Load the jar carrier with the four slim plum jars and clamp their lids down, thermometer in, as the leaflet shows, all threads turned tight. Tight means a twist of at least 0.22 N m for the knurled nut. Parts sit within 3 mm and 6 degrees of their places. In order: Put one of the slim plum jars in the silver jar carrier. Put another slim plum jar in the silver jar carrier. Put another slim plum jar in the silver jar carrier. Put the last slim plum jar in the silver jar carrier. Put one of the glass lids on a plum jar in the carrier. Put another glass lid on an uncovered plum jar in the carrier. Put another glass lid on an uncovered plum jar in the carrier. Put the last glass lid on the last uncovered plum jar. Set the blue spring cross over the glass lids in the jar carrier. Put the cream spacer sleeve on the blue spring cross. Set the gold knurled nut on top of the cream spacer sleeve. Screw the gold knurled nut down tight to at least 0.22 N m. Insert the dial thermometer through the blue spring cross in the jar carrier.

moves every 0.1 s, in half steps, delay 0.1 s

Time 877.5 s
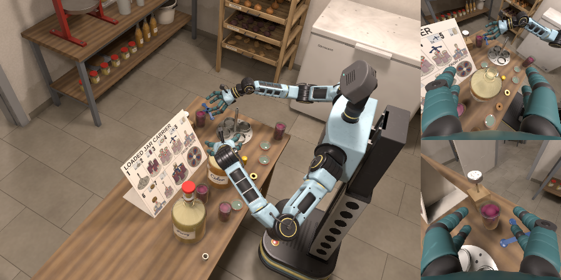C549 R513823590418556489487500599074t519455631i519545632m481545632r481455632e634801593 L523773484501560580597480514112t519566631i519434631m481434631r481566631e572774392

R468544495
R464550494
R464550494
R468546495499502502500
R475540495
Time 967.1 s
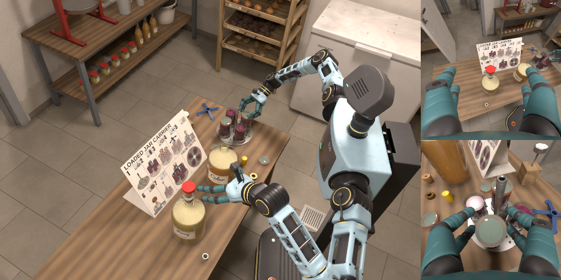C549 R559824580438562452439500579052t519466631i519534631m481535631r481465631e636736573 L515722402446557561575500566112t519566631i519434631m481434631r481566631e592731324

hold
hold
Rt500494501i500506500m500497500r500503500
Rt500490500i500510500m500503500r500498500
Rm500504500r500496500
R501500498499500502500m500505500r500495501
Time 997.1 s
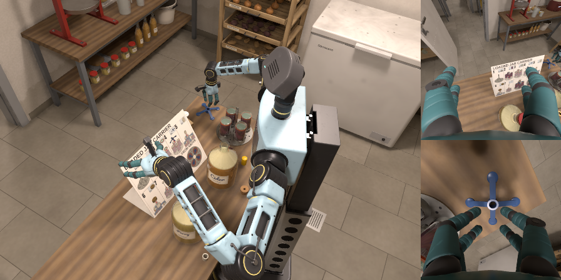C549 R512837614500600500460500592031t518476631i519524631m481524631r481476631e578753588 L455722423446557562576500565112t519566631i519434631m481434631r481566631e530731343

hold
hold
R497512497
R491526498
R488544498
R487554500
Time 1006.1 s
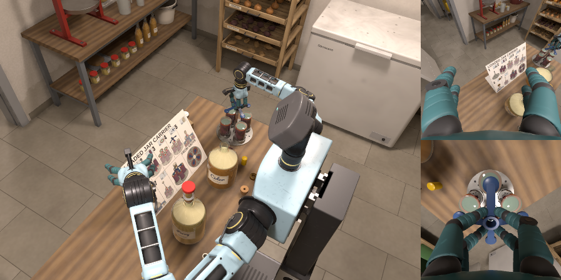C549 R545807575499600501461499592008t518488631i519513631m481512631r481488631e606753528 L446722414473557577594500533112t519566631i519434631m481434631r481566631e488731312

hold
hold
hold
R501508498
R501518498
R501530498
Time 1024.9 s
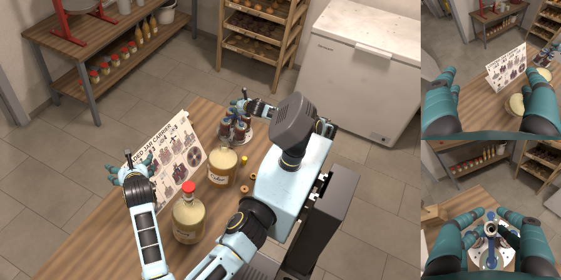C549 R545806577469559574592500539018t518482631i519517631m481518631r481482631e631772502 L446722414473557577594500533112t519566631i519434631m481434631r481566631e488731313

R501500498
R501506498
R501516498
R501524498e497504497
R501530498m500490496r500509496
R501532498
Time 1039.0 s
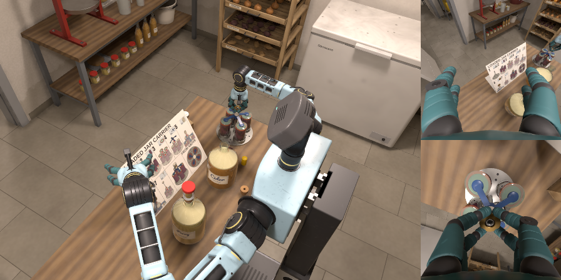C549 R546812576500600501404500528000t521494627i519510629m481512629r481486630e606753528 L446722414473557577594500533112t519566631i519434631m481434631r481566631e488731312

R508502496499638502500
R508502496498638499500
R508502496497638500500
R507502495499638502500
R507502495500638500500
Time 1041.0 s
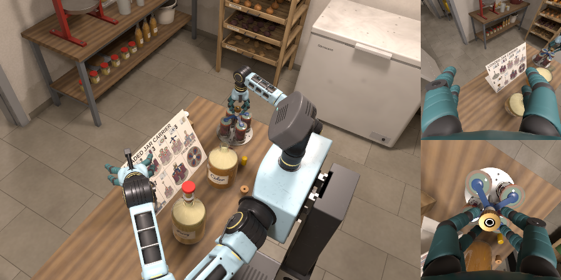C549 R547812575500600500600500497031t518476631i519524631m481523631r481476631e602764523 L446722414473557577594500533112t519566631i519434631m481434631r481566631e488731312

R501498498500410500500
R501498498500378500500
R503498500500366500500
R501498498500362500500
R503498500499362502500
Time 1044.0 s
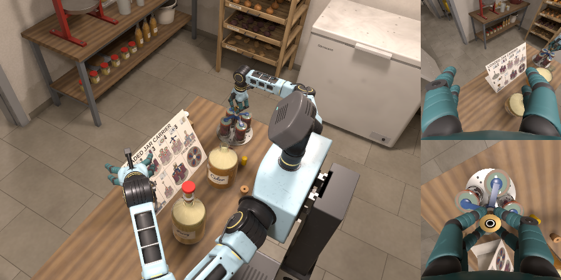C549 R546812575500600500560499420004t520490629i519510629m481513630r481485631e607749529 L446722415473557577594500533112t519566631i519434631m481434631r481566631e488731312

Rt499514493m500474485r500529484
Rt498511494i500478487m500475486r500528485
hold
R501492496
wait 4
R501494496502546501500
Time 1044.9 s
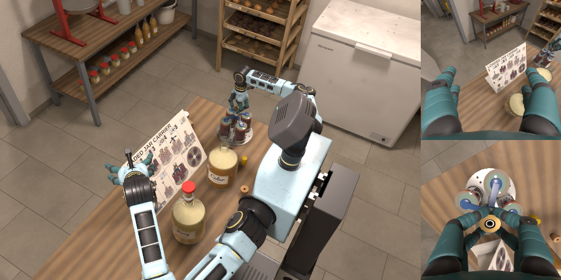C549 R547812575500600500559500420002t520491628i519510629m481513630r481485631e607749529 L447722415473557577594500533112t519566631i519434631m481434631r481566631e488731312

R501494496502592501500
R501494496501626498500
R503494497501634498500e494502501
R501494498500638500500
R503494497500638500500
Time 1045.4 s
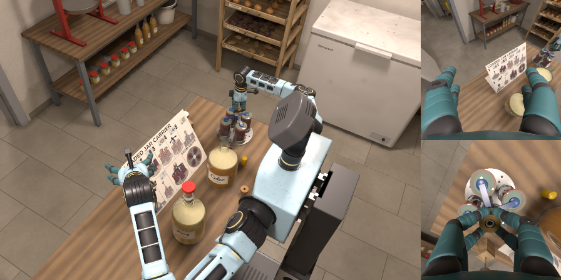C549 R546812575500600500491500400002t520491628i519510629m481513630r481485631e608750529 L446722415473557577594500533112t519566631i519434631m481434631r481566631e488731312

R503494497500638500500
R504494498500638500500
R504494498500638500500
R504494498500638500500
R504494498498638499500
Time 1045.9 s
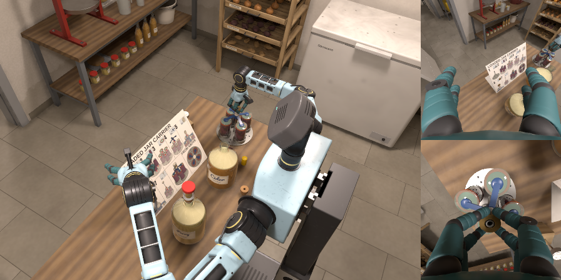C549 R546812575500600500410500457002t520491628i519510629m481513630r481485631e607752528 L446722415473557577594500533112t519566631i519434631m481434631r481566631e488731312

R505494497498638499500
R505494497500638500500
R505494497500638500500
R507494495500638500500
R507494495500638500500
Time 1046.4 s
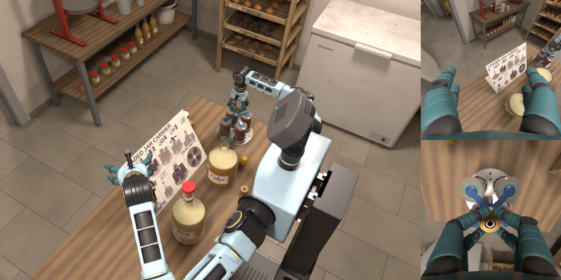C549 R546813575500600500417500556002t520491628i519510629m481513630r481485631e606755527 L446722415473557577594500533112t519566631i519434631m481434631r481566631e488730312

R507494495500638500500e495510496
R507494495500638500500e494510498
R505494494500638500500
R505494494500638500500
R505494494500638500500
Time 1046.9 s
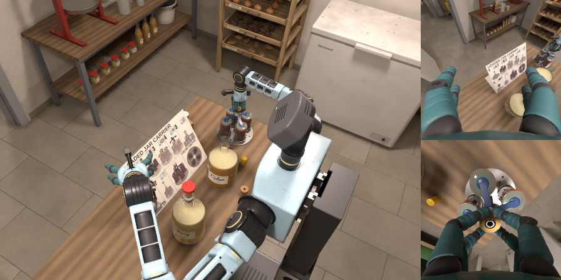C549 R546813576500600500506500600002t520491628i519510629m481513630r481485631e605758526 L446722415473557577594500533112t519566631i519434631m481434631r481566631e488731312

R504494493500638500500
R504494493500638500500
R504494493500638500500t499511494i500477487r500528484
R502494491500638500500t499506497i500485492m500482491r500520490
R501494493501630498500t499495501i500500499m500497498r500505497
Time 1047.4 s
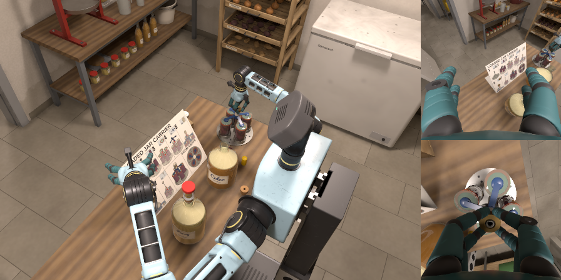C549 R547813576500600499589500545002t520491628i519510629m481513630r481485631e603762524 L447722415473557577594500533112t519566631i519434631m481434631r481566631e488731312

R501494493501590498500t498487503i500512502m500509501r500493500
R501494493501546498500t499486503i500513502m500510501r500492500
R499496494t499488502i500513502m500510501r500492500
Rt499494501i500506501m500505501
R500500500500500500500t499499500i500502500m500501500r500499500
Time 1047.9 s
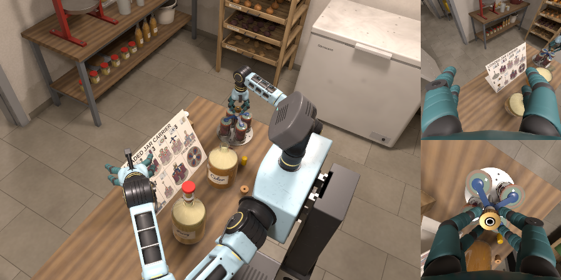C549 R547812575500600500600500496031t519476631i519523631m481523631r481477631e602765523 L446722414473557577594500533112t519566631i519434631m481434631r481566631e488731312

R503500500500492500500t500502500i500499500
R501498498502454501500e509486508
R503498497502410501500
R501498498499378502500
R501498498499366502500
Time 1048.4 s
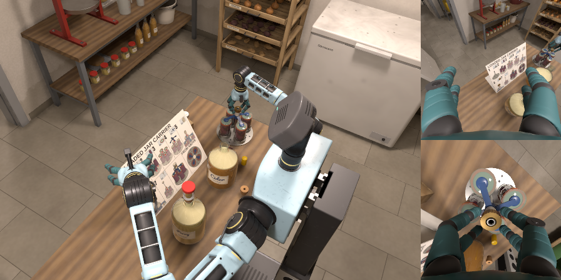C549 R546812575500600501596500528030t519477631i519523631m481523631r481477631e604762524 L446722414473557577594500533112t519566631i519434631m481434631r481566631e488731312

R503498500500364500500
R501498498500362500500
R503498500500362500500
R501498498497362500500
R503498500499362502500
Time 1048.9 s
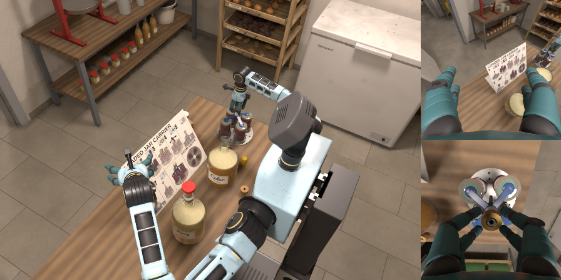C549 R546812575500600500525500597030t519477631i519523631m481523631r481477631e605758526 L446722414473557577594500533112t519566631i519434631m481434631r481566631e488731312

R503498497500364500500
R503498497500364500500
R501498498500364500500
R501498498500362500500
R501498498500362500500
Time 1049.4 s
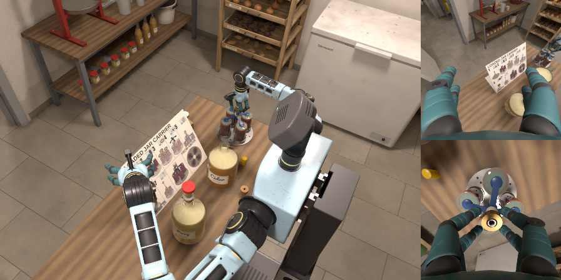C549 R546812575500600500430500571030t519477631i519523631m481523631r481477631e607754527 L446722414473557577594500533112t519566631i519434631m481434631r481566631e488731312

R501500498500362500500
R501500498498362499500
R503498500498362499500
R501498498500362500500
R501498498500364500500
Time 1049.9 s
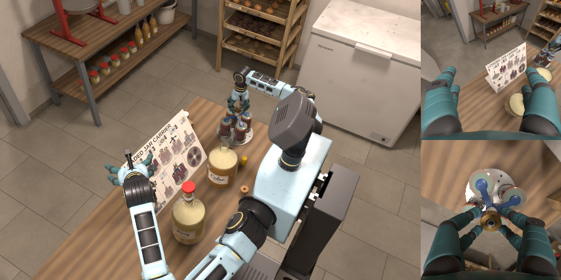C549 R546812575500600500403500475030t519477631i519523631m481523631r481477631e607752528 L446722414473557577594500533112t519566631i519434631m481434631r481566631e488731312

R501498498500364500500
R501498498500364500500
R503498497500362500500
R503498497500362500500
R501498498500362500500t500506500i500495500m500495501r500505501
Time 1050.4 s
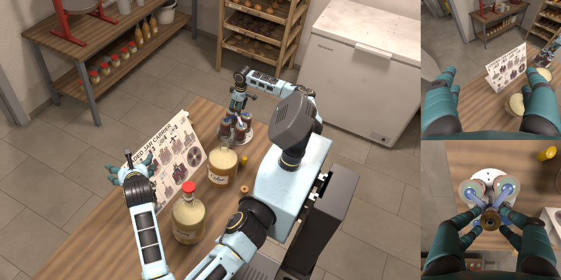C549 R546812575500600500472500404030t519477631i519523631m481523631r481477631e607750529 L446722414473557577594500533112t519566631i519434631m481434631r481566631e488731312

R501498498500362500500m500490501r500510501
R501498498500370500500t500506500i500495500m500495500r500507500
R501498498500408500500t500506500i500495500m500494500r500506500
Rt500501500i500495500r500501500
Rt500505497i500492497m500490496r500510496
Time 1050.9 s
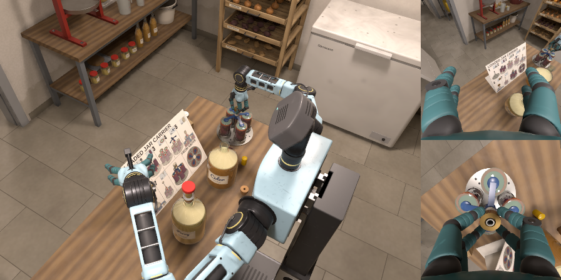C549 R546812575500600500557500418016t519485632i519517631m481516632r481483632e607749529 L446722415473557577594500533112t519566631i519434631m481434631r481566631e488731312

Rt499514493i500480490m500478489r500524488
Rt499515493i500480490m500478489r500524488
R503498497500508500500t499515493i500480490m500478488r500524488
R503496497500546500500t499515493i500479489m500476487r500525487
R503498497500590500500t499516493i500478489m500475487
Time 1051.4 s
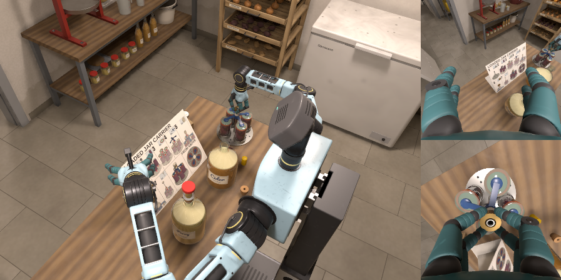C549 R546812575500600500557500418009t519487630i519512630m481513630r481487630e607749529 L446722415473557577594500533112t519566631i519434631m481434631r481566631e488731312

R503498497500622500500i500478488m500474486r500526486
R503498497501634498500t499517491i500475485m500472483r500529483e497500500
R503498497501636498500t499518490i500473483m500470481r500531481
R503496497501638498500t499519490i500471482m500468479r500533479
R503496497500638500500t498518491m500470481r500532480
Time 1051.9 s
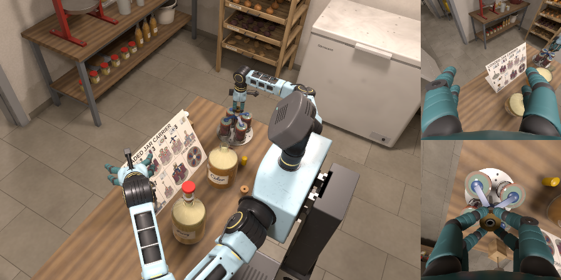C549 R546813575500600500471500404005t520490628i519511629m481511629r481488630e607750529 L446722415473557577594500533112t519566631i519434631m481434631r481566631e488731312

R503496497500638500500
R503496497500638500500t498516492i500472483
R503496497500638500500i500473483m500471482r500531481
R504496495500638500500t498515492i500474484m500472483r500530482
R504496495500638500500i500474485r500529483
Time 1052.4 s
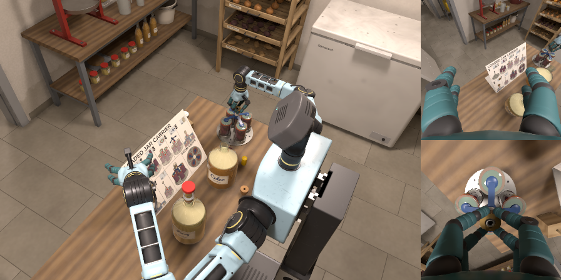C549 R546813575500600500403500477004t521491628i519511629m481511629r481488630e607752528 L446722415473557577594500533112t519566631i519434631m481434631r481566631e488731312

R504496495500638500500t498514493i500475485m500473484
R504496495500638500500r500528483
R504496495500638500500i500475486r500528484
R504496495500638500500
R502496494500638500500
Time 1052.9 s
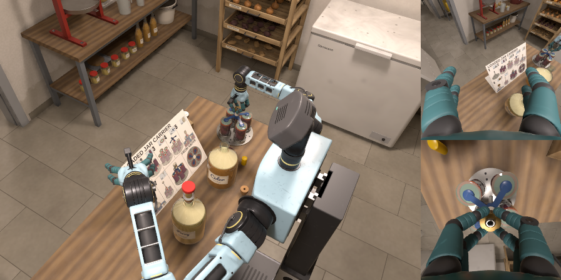C549 R546813576500600500431500572004t521491628i519512629m481511629r481488630e606755527 L446722415473557577594500533112t519566631i519434631m481434631r481566631e488731312

R502496494500638500500t498513493i500476486m500474485r500527484
R502496494500638500500
R502496494500638500500
R502496494502638501500
R502496494502636501500
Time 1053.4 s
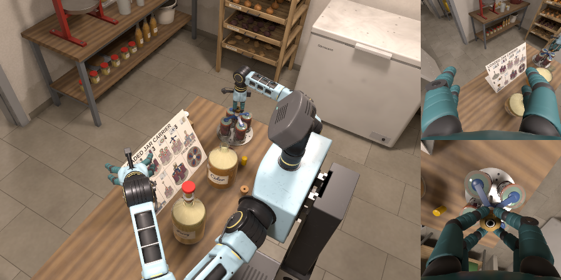C549 R547813576500600500527500596005t521491628i519512629m481511630r481488630e605759525 L446722415473557577594500533112t519566631i519434631m481434631r481566631e488731312

R501496496500636500500
R501496496500638500500e488516493
R501496496500638500500t498507496i500483491m500482490r500519490
R501496496501630498500t498496501i500499499m500499498r500503498
R501496496500592500500t498488503i500510502m500511502r500491501
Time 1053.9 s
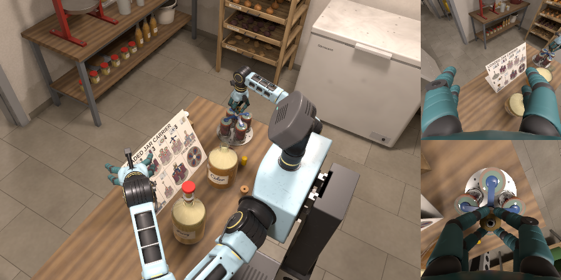C549 R547813575500600500597500526006t521490628i519512629m481511630r481487630e603763523 L447722415473557577594500533112t519566631i519434631m481434631r481566631e488731312

Rt498487503i500512502m500512502r500489501
Rt499488502i500512502m500512502r500489501
Rt499494501i500507501m500506501
Rt500499500i500502500m500502500r500498500
Rt500502500i500499500r500501500
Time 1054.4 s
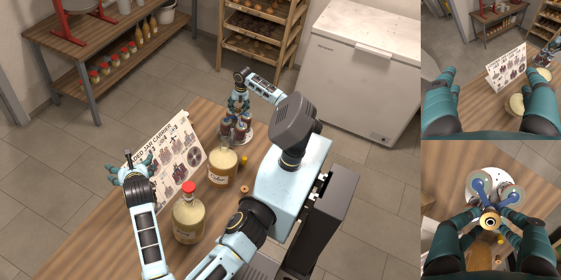C549 R547813575500600500600500496033t519475631i519524631m481524632r481475631e602764523 L446722414473557577594500533112t519566631i519434631m481434631r481566631e488731312

Rm500499500
R501500498
R501502498
hold
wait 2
R501498498500456500500
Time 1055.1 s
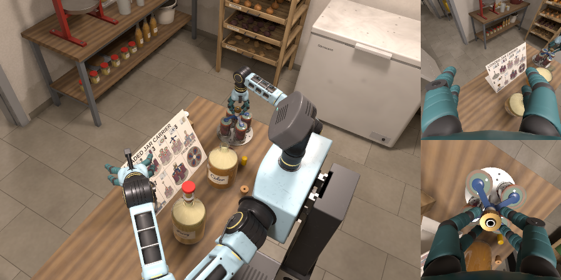C549 R546813575500600500600500496030t519477631i519523631m481523632r481477631e602764523 L446722414473557577594500533112t519566631i519434631m481434631r481566631e488731312

R501498498500408500500
R503498500500374500500
R503498500500364500500
R503498500500364500500
R501498498500362500500
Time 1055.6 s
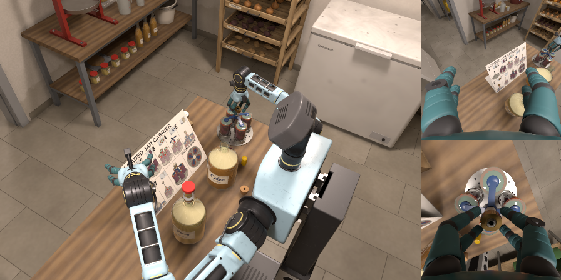C549 R547813575501600500577499564030t519477631i519523631m481523632r481477631e604760525 L446722414473557577594500533112t519566631i519434631m481434631r481566631e488731312

R501498498499362502500
R501498498499362502500
R503498500499364502500
R501498498499364502500
R501498498500362500500
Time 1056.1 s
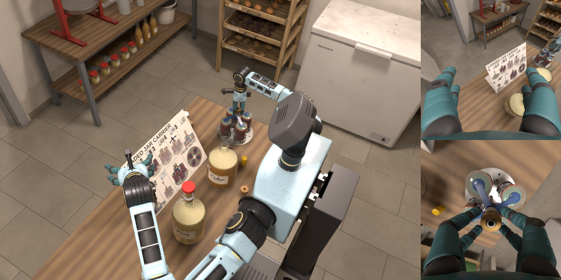C549 R546813575500600500484500599030t519477631i519523631m481523632r481477631e606757526 L446722414473557577594500533112t519566631i519434631m481434631r481566631e488731312

R501498498500362500500
R501500498500362500500
R501498498500364500500
R503498500500364500500
R503498497498362499500
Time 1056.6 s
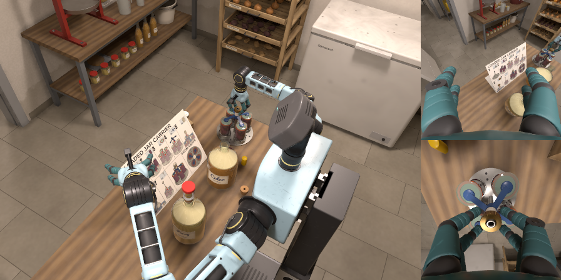C549 R546813575500600501407500537030t519477631i519523631m481523632r481477631e607754527 L446722414473557577594500533112t519566631i519434631m481434631r481566631e488731312

R501498498498362499500
R501498498500362500500
R501500498499364502500
R501498498500362500500
R501498498500362500500
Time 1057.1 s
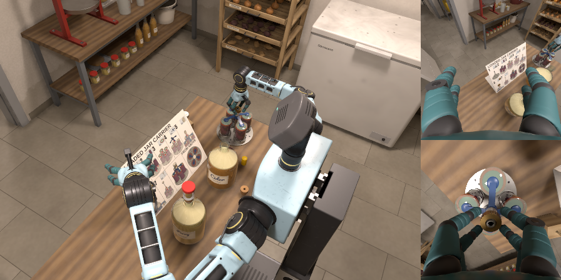C549 R546813575500600500421500439030t519477631i519523631m481523632r481477631e607752528 L446722414473557577594500533112t519566631i519434631m481434631r481566631e488731312

R501498498500362500500
R503500497500364500500
R501498498500364500500t500506500i500495500m500494500r500506500
R501498498500362500500r500510500
R501498498500370500500t500506500i500495500m500494500r500505500
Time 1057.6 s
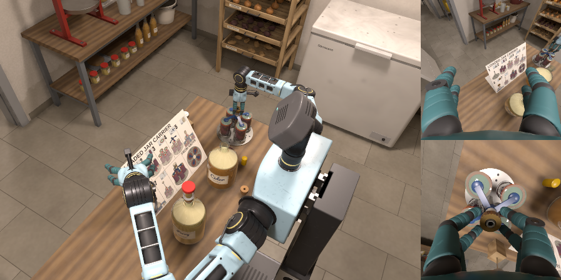C549 R546813575500600500513500401025t519480632i519521631m481520632r481480631e607750529 L446722414473557577594500533112t519566631i519434631m481434631r481566631e488731312

R501498498500408500500t500506500i500495500m500494500r500505500
Ri500495500r500501500
R503498497t500506498i500492497m500491497r500510497
Rt500514493i500478490m500477489r500523489
Rt499519490i500473485m500471483r500529484
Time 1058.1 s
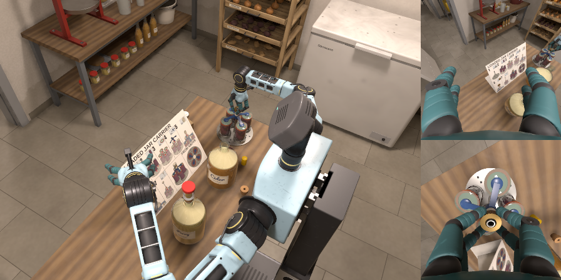C549 R546813575500600500559500420012t519486631i519514631m481515631r481486631e607749529 L446722414473557577594500533112t519566631i519434631m481434631r481566631e488731312

R501498498500506500500t499513494i500481491m500479489r500520490
R501496498500546500500t499507497i500489495m500487494r500513494
R501498498502590501500t499507497i500488495m500486494r500514494
R501498498502622501500t499508496i500486494m500485493r500515493e500500500
R501498498500634500500t499511495i500482491m500481490r500519491
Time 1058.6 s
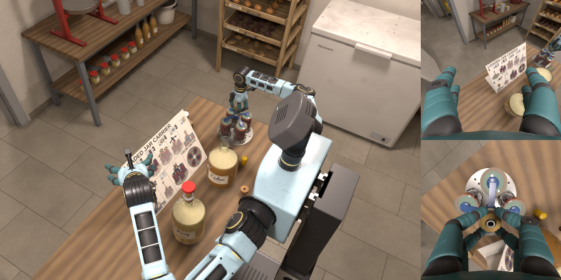C549 R546813575500600500531500405009t520488630i519513630m481513630r481487630e607750529 L446722414473557577594500533112t519566631i519434631m481434631r481566631e488731312

R501498498500638500500t499513494i500479489m500478488r500522488
R503498497500638500500t499516492i500475486m500474485r500526485
R503498497500638500500t499516492m500473485r500527485
R503496497500638500500i500475485m500473484r500527484
R504496498500638500500i500475485
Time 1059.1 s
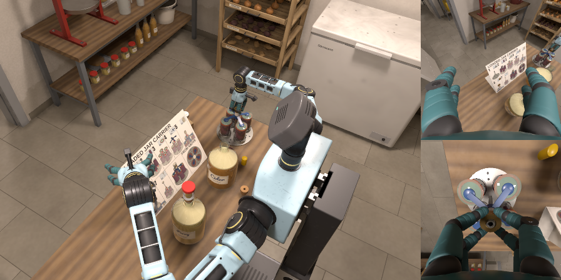C549 R546813575500600500434500425006t520489629i519512629m481511630r481488630e607751528 L446722415473557577594500533112t519566631i519434631m481434631r481566631e488731312

R504496498500638500500
R503496497500638500500
R503496497500638500500
R503496497500638500500
R503496497500638500500
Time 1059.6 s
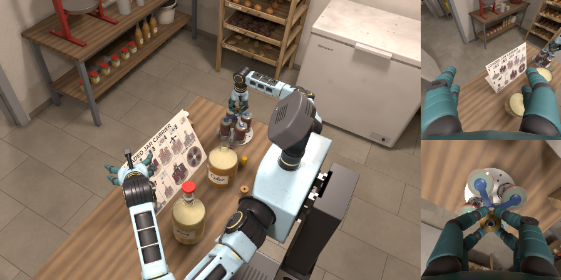C549 R546814575500600500402500518006t520490629i519512629m481511630r481488630e606754527 L446722415473557577594500533112t519566631i519434631m481434631r481566631e488731312

R503496497500636500500
R503496497500636500500e495508496
R503496497500638500500
R503496497500638500500
R503496497500638500500
